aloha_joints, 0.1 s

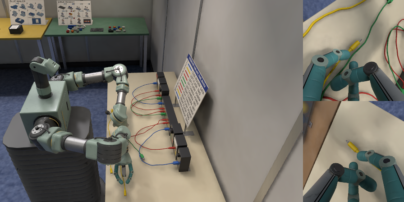R joints 108 35 -129 124 -138 121 133, 401 -322 50, 1 -63 -77, -2 77 -63, 24, tips 0 29 103, 13 8 146, -14 8 147. L joints 102 5 -117 110 -128 126 141, 400 124 49, 5 63 -78, 6 77 63, 24, tips 0 -28 102, 13 -8 146, -14 -8 147. Torso joints 295. Base. Camera 399 -1068 1127, 13 79 -60, 99 -13 4
[1.779, 0.094, -2.035, 1.920, -2.227, 2.204, 2.466, 0.17, 0.000, -0.028, 0.102, 0.013, -0.008, 0.146, -0.014, -0.008, 0.147, 1.892, 0.603, -2.248, 2.166, -2.410, 2.106, 2.324, 0.17, 0.000, 0.029, 0.103, 0.013, 0.008, 0.146, -0.014, 0.008, 0.147, 0.295, 0.000, 0.000, 0.000]

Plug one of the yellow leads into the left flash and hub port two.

[1.742, 0.077, -2.105, 1.897, -2.258, 2.204, 2.473, 0.17, 0.000, -0.028, 0.102, 0.014, -0.008, 0.146, -0.014, -0.008, 0.147, 1.840, 0.559, -2.295, 2.135, -2.460, 2.122, 2.367, 0.17, 0.000, 0.029, 0.102, 0.014, 0.009, 0.146, -0.013, 0.008, 0.147, 0.295, 0.000, 0.000, 0.000]
